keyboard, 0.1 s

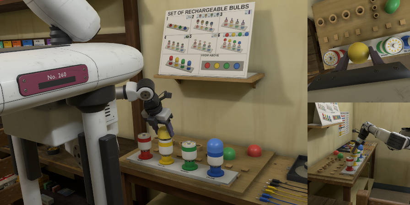R 17 416 1200, 27 89 38, 81 0 -59, 58. Base. Camera 1378, -2 23 97, 100 6 0

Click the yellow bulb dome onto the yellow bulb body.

> f4 s1 x8
